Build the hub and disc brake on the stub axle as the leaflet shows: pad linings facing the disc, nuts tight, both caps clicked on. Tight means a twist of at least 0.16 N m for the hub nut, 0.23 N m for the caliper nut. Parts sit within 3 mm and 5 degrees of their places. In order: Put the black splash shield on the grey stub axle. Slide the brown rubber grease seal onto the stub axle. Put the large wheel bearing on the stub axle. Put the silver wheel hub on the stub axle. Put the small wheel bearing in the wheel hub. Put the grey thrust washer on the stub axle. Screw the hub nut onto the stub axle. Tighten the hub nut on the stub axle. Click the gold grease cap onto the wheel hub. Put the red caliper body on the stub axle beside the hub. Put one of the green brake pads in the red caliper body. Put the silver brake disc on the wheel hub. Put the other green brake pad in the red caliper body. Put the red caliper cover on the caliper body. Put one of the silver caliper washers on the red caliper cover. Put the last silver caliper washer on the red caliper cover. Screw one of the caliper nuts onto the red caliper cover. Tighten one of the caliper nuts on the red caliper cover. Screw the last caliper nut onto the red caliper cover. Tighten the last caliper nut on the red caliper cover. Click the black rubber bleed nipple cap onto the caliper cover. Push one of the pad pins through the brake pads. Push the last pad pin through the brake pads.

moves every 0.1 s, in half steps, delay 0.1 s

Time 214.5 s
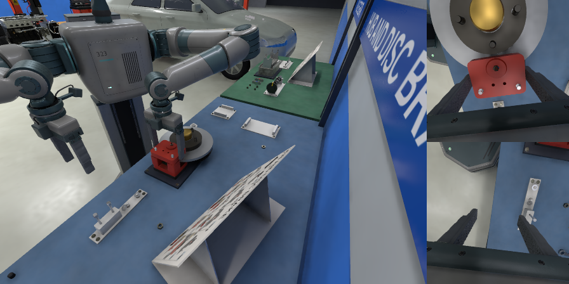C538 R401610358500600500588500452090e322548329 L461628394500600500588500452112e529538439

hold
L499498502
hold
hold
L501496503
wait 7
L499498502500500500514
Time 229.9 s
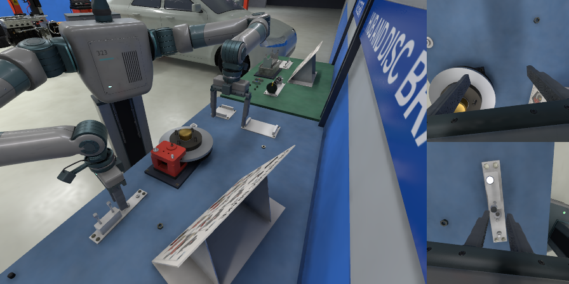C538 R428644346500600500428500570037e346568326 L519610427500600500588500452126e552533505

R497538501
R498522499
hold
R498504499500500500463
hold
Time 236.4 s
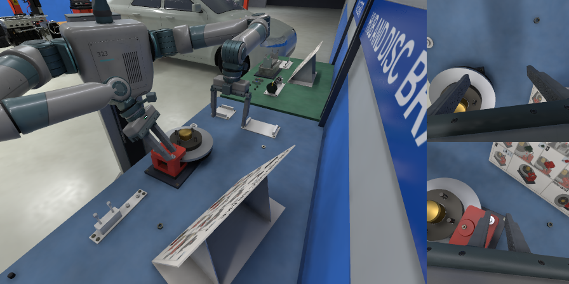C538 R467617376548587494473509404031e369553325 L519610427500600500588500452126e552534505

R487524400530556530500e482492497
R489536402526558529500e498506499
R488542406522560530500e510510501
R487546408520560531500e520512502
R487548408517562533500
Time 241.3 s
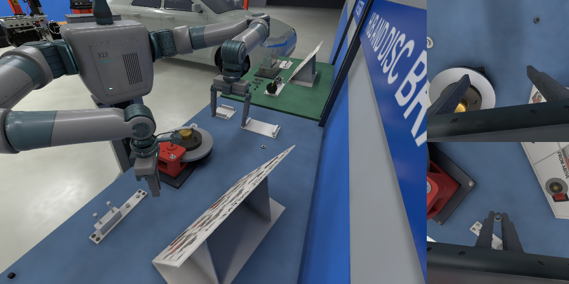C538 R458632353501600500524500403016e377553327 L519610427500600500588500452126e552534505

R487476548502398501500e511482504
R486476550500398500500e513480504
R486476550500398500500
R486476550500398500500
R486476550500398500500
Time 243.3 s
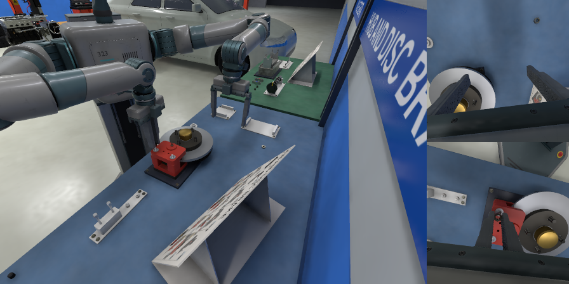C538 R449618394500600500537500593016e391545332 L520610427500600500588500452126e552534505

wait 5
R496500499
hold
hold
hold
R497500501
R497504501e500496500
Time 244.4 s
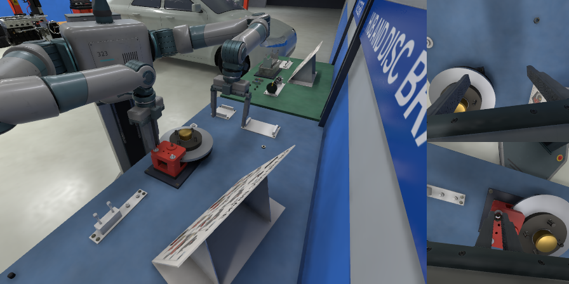C538 R449619394500600500536500593016e391546332 L520610427500600500588500452126e552534505

R497508501e500498500
R497510501e502504501
R497510501
R497510501
R497512501
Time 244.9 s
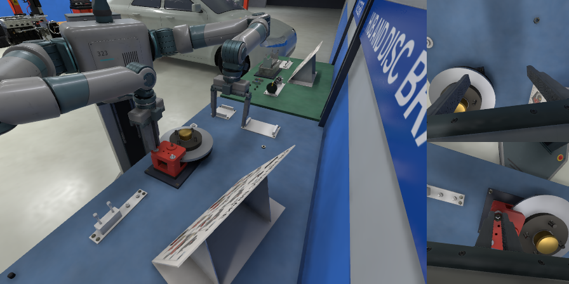C538 R449621394499600500536500593016e392546332 L520610427500600500588500452126e552533505

R497510501
hold
hold
hold
R496502501498544499500
R496504501498590499500
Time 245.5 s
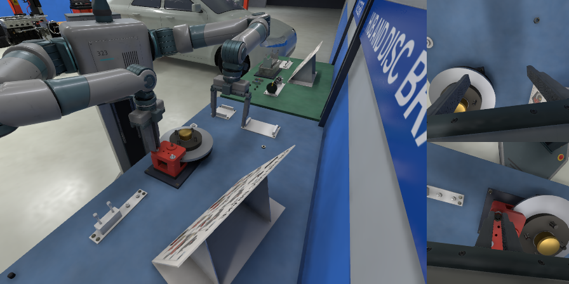C538 R449622394500600500539500592016e392547332 L519610427500600500588500452126e552533505

R496504501500630500500e501502503
R496504501500646500500
R496504501500650500500
R496504501500652500500
R496504501500652500500e500506500
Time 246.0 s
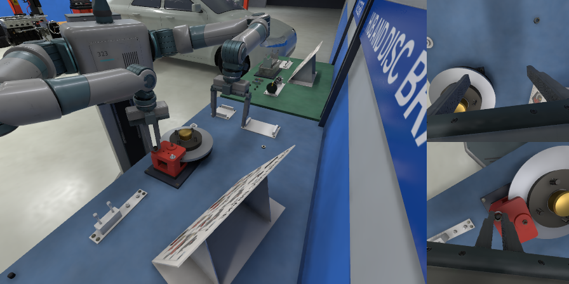C538 R449622394500600500597500525016e392547332 L520610427500600500588500452126e552534505

R496504501500652500500
R496504501500652500500e500502500
R496504501500652500500
R496504501500654500500
R496504501500654500500e498500499
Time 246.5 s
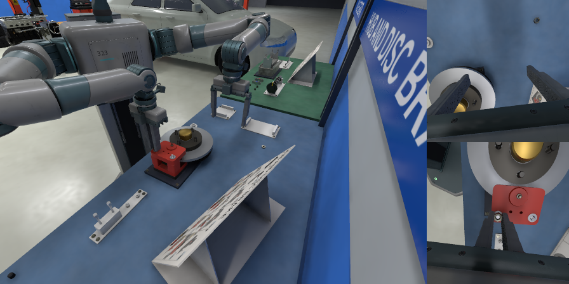C538 R449622394500600500572500430016e392547332 L520610427500600500588500452126e552533505

R496504501500654500500
R496504501500652500500
R496504501500652500500
R496504501500652500500e498502499
R496504501500652500500
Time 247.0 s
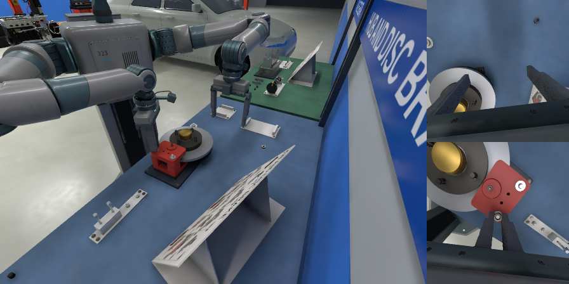C538 R449622394500600500478500403016e391546332 L520610427500600500588500452126e552534505

R496504501500654500500
R496504501500654500500
R496504501500654500500e500498500
R496504501500652500500
R496504501499644502500
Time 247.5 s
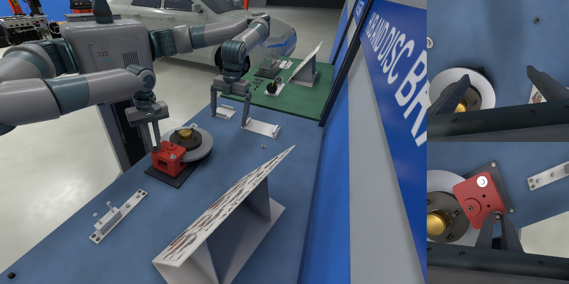C538 R449622394501600500405501469016e391546332 L520610427500600500588500452126e552534505

R496504501499606502500
R496502501499564502500
hold
hold
hold
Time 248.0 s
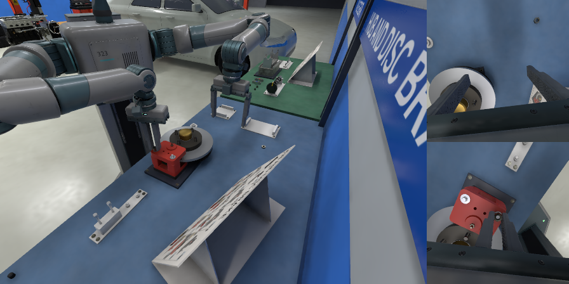C538 R449622394500600500401500515016e392546332 L520610427500600500588500452126e552534505

hold
R497498501500500500500
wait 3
R497498501500500500515
R497498501500500500510
R498498499500496500500
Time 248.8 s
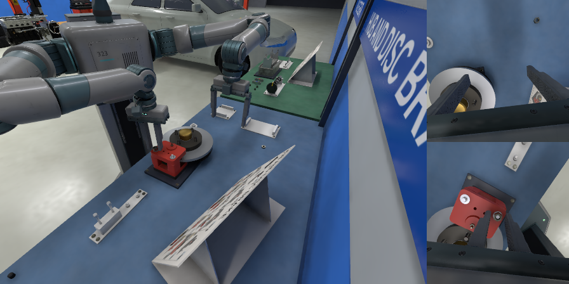C538 R449622394500600500401500515026e392546332 L520610427500600500588500452126e552534505

R496500499500464500500
R496502499500420500500
R496504501500382500500
R497502501500362500500e500502500
R497500501500354500500
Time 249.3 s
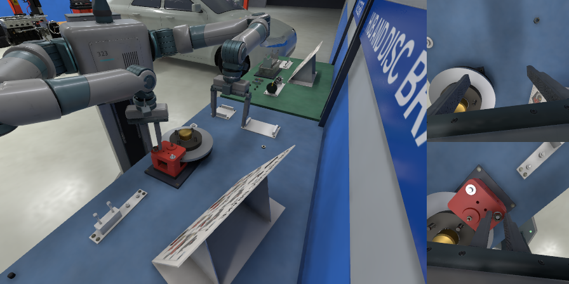C538 R449622394500600500406500465026e392547332 L520610427500600500588500452126e552534505

R497500501500352500500
R497498501500352500500
R497498501500352500500
R498498499500350500500e495502496
R497500501502350501500
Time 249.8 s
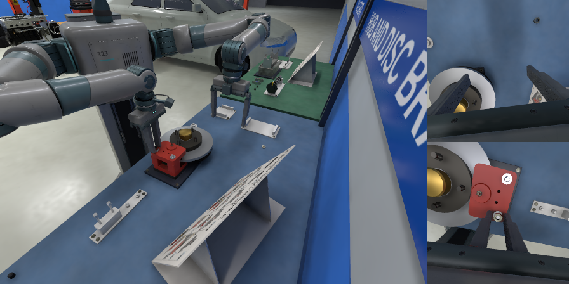C538 R449622394500600500479500402026e392547332 L520610427500600500588500452126e552534505

R497500501502350501500
R496498501500352500500e495502496
R496498499501352498500
R496498499501352498500
R497500501500350500500
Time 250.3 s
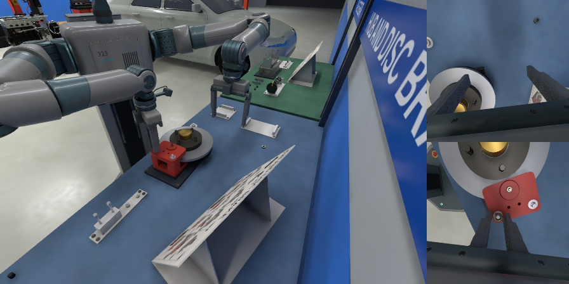C538 R449622394500600500571500430026e391547332 L520610427500600500588500452126e552534505

R497500501500350500500e500498500
R497498501500350500500
R498498499500352500500
R497498501500352500500
R498498499500352500500
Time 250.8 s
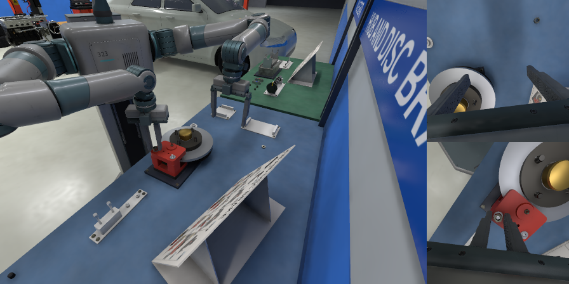C538 R449622394500600500597500523026e391547332 L520610427500600500588500452126e552534505

R497498501500350500500e502504501
R497498501500350500500
R497498501500350500500
R497500501500352500500e500498500
R498498499500352500500
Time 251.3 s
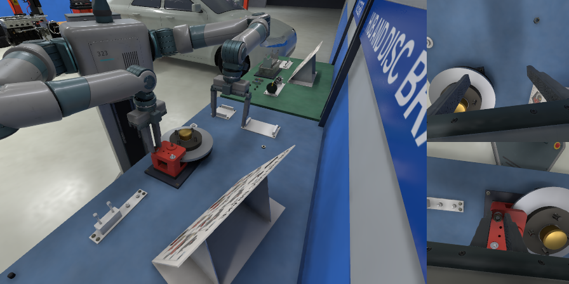C538 R449622394500600500533500595026e392548332 L520610427500600500588500452126e552534505

R498498499500354500500
R498496499500386500500
R496496501
R496496501
hold
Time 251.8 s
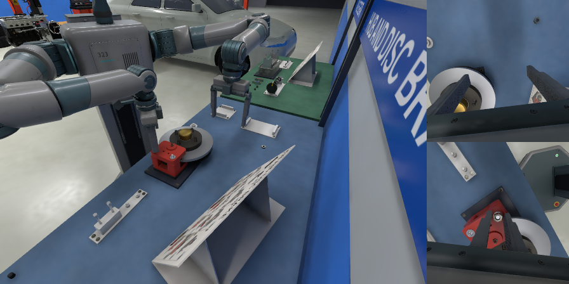C538 R449622394500600500465500594026e392548332 L520610427500600500588500452126e552534505

hold
R498498499500498500474
hold
hold
R497498501
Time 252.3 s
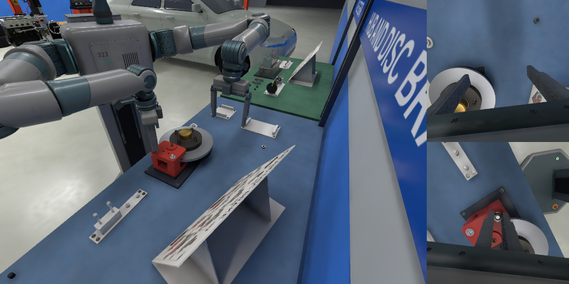C538 R449622394499600500463500593016e392548332 L520610427500600500588500452126e552534505

R497498501498504499500
R497498501500536500500
R497498501500580500500
R497498501500618500500e500498500
R497498501498638499500
R497498501498646499500
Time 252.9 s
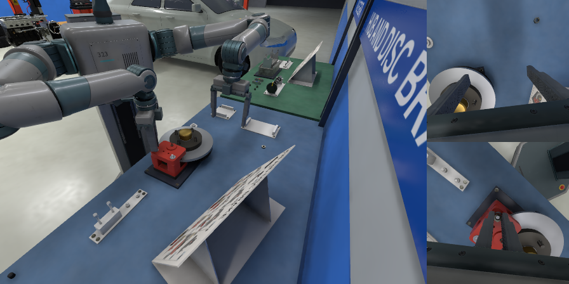C538 R449622394499600500513500599016e392547332 L520610427500600500588500452126e552534505

R497498501498648499500e497496497
R497498501500650500500
R497498501500650500500
R497498501500650500500
R498498499500648500500e498500499
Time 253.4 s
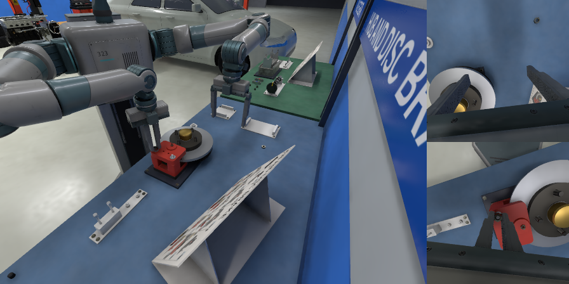C538 R449622394499600500591500542016e392547332 L520610427500600500588500452126e552534505

R496498499500648500500
R496498499498648499500
R496498499498650499500e498496499
R496498499498650499500
R496498501500650500500
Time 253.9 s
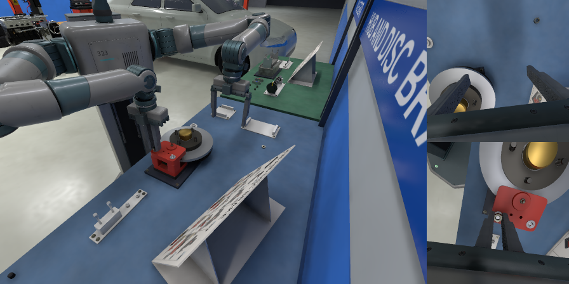C538 R449622394500600500584500445016e392547332 L520610427500600500588500452126e552534505

R496498501500650500500e498494499
R496498501500648500500
R496498501500648500500
R496498501500648500500
R496498501500650500500
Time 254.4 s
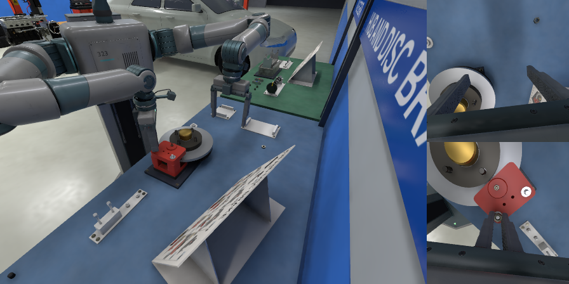C538 R449622394501600500499500400016e391546332 L520610427500600500588500452126e552534505

R496498501499650502500e502496501
R496498501499650502500
R496498501499648502500
R496498501500648500500
R495498503500648500500
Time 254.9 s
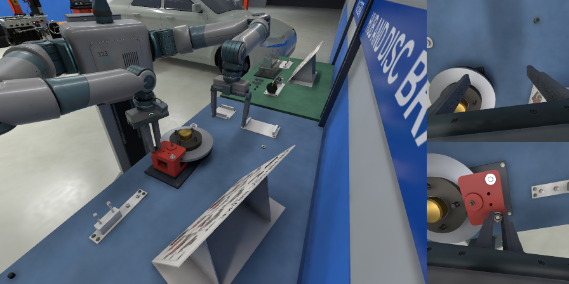C538 R449622394500600500415500448016e392546332 L520610427500600500588500452126e552534505

R495498503500646500500e500494500
R495498503500614500500
hold
R495498503500530500500
hold
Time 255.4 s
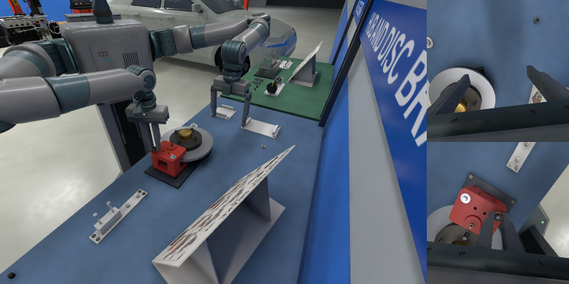C538 R449622394500600499401501514016e392545332 L520610427500600500588500452126e552534505

hold
hold
R497498501500500500500
hold
hold
hold
R497498501500500500500
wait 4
R497498501500500500515
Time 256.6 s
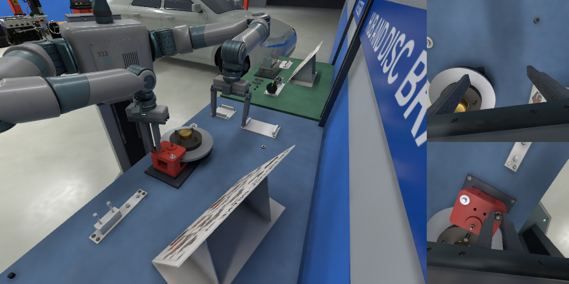C538 R449622394500600499401500516016e392545332 L520610427500600500588500452126e552534505

R497498501500500500510
hold
hold
hold
hold
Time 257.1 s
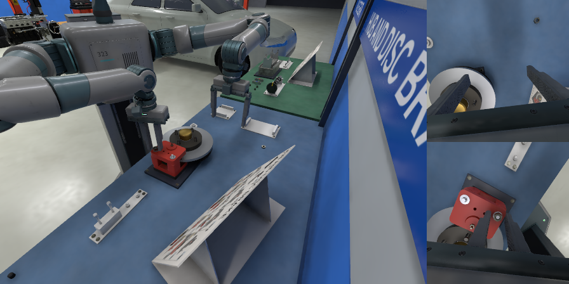C538 R449622394500600499401500516026e392545332 L520610427500600500588500452126e552534505

R496498499500480500500
R496498501500442500500
R496498501500404500500
R497500501500374500500
R497500501500360500500e500506500
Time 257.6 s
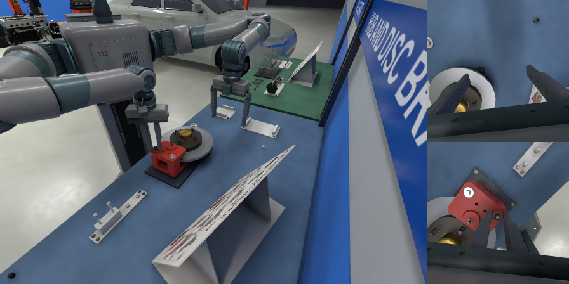C538 R449622394500600500403500476026e392545332 L520610427500600500588500452126e552534505

R497498501500354500500
R497498501500352500500
R497498501500352500500e498498499
R496498501500352500500
R496498499500352500500
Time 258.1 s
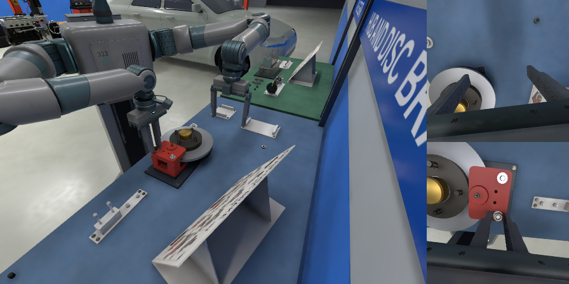C538 R449622394500600500467500406026e392546332 L519610427500600500588500452126e552534505

R498498499500350500500
R498498499500350500500
R497500501500350500500e500502500
R497500501500352500500
R497498501500352500500
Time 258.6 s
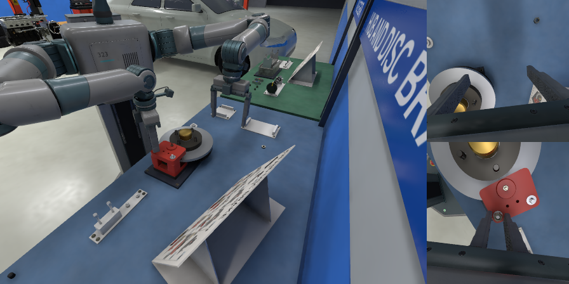C538 R449622394500600500562500422026e392546332 L520610427500600500588500452126e552534505

R497498501500352500500
R498498499500350500500
R498498499500350500500e500502500
R498498499500350500500
R497498501500352500500
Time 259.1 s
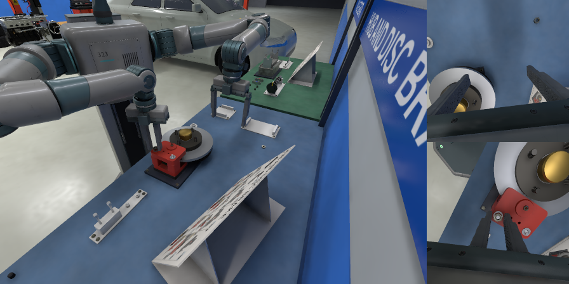C538 R449622394500600500599500511026e392547332 L520610427500600500588500452126e552534505

R496500501500352500500
R496500501500352500500e498502499
R496500501500350500500
R497498501500350500500
R497498501500350500500
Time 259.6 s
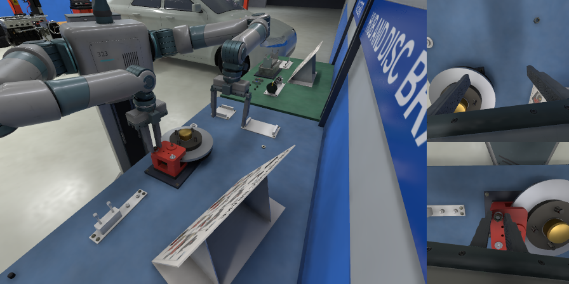C538 R449622394500600500544500590026e391547332 L520610427500600500588500452126e552534505

R497498501500352500500
R498498499500364500500e500502500
R498498499500404500500
hold
hold
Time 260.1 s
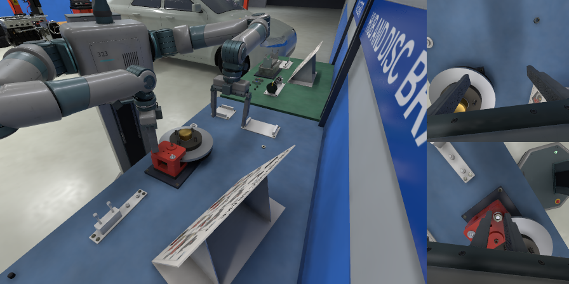C538 R449622394500600500466500594026e392548332 L520610427500600500588500452126e552534505

hold
hold
R497498501498500499474
hold
hold
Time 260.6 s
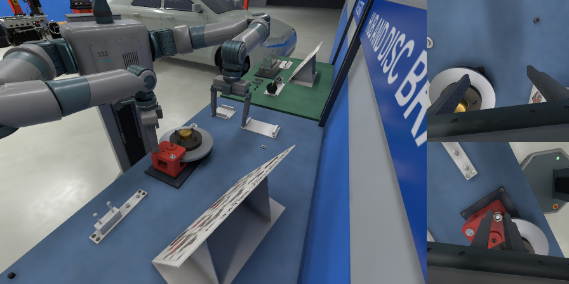C538 R449622394500600500464500593016e392547332 L520610427500600500588500452126e552534505

hold
R497500501500514500500
R497500501500554500500
R497500501500596500500
R497500501500628500500e500502500
R497500501500642500500
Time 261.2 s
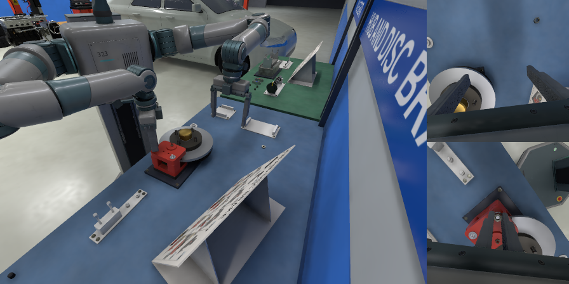C538 R449622394500600500493500600016e392548332 L519610427500600500588500452126e552534505

R497500501500646500500
R497500501500648500500e498496499
R496500501500650500500
R496500501500650500500
R496500501500650500500
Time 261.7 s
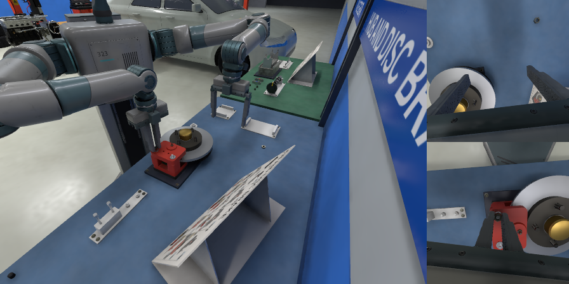C538 R449622394499600500580500561016e392547332 L520610427500600500588500452126e552534505

R496500501498648499500
R496500501498648499500e500496500
R496500501500648500500
R496500501500650500500
R496500501500650500500
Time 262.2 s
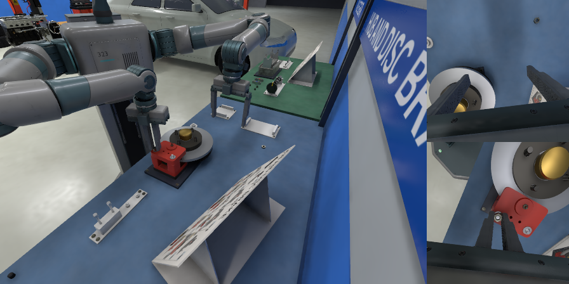C538 R449622394500600500594500465016e392546332 L520610427500600500588500452126e552534505

R496500501500650500500
R496500501500648500500e500500500
R496500501500648500500
R496500501500648500500
R496500501500650500500e498496499
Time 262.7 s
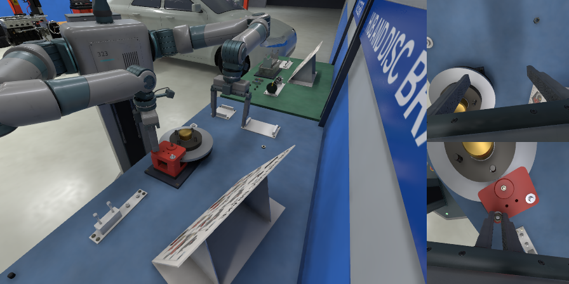C538 R449622394500600500521500402016e391546332 L520610427500600500588500452126e552534505

R496500501500650500500
R496500501500650500500
R496500501500648500500
R496500501500648500500
R496500501500648500500e502500501
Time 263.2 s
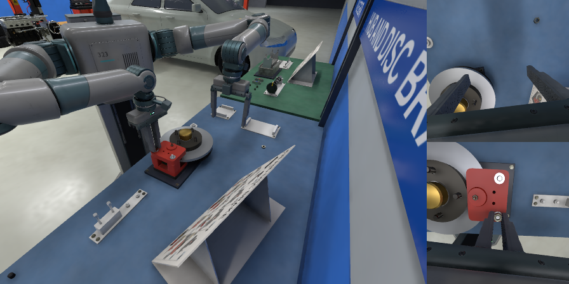C538 R449622394501600500428500430016e391546332 L520610427500600500588500452126e552534505

R496500501500650500500
R496500501500636500500
R496500501500596500500
hold
hold
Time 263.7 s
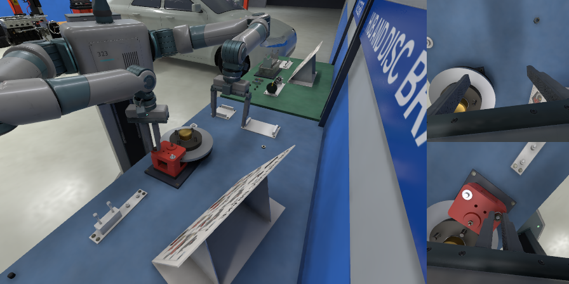C538 R449622394500600499401500510016e392546332 L520610427500600500588500452126e552534505

hold
R496500501502502501500
hold
hold
R496500501500500500515
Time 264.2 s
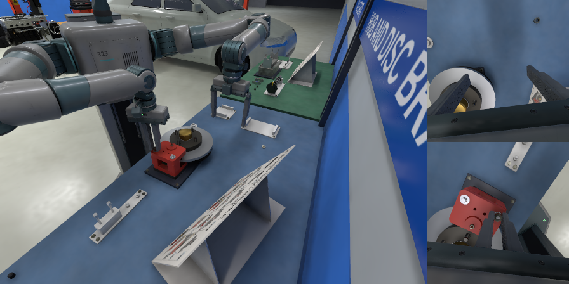C538 R449622394500600500401500515016e392546332 L520610427500600500588500452126e552534505

R496500501500500500510
R497498501
hold
R499498502500486500500e500492500
R497498501500446500500
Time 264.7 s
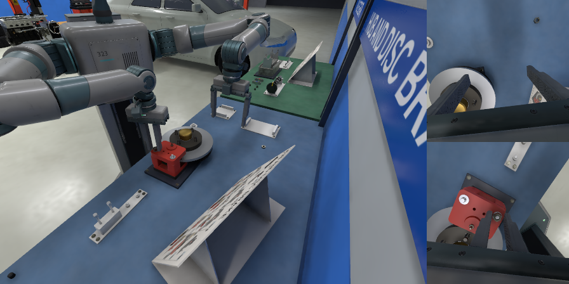C538 R449622394500600500401500515026e392546332 L519610427500600500588500452126e552534505

R498498499500404500500
R498498499500372500500
R498498499500358500500
R497500501500352500500e497504497
R497498501500352500500
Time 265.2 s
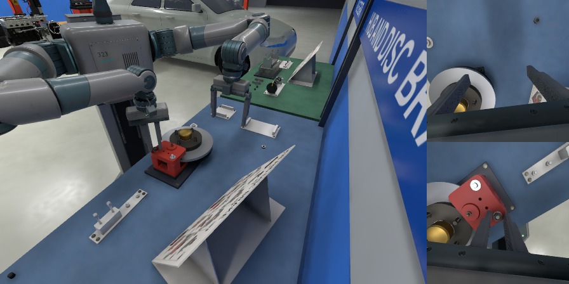C538 R449622394500600500414500449026e392546332 L520610427500600500588500452126e552534505

R497498501500350500500
R497498501500352500500e497500497
R496498499500350500500
R496500499500352500500
R496500499500350500500
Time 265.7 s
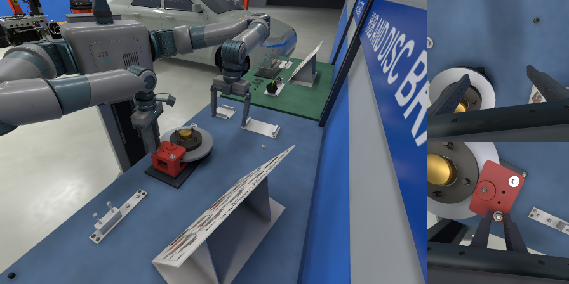C538 R449622394500600500497500400026e392546332 L520610427500600500588500452126e552534505

R497500501502352501500e495504496
R497498501502350501500
R497498501502352501500
R497498501500350500500
R497498501500352500500e499502497
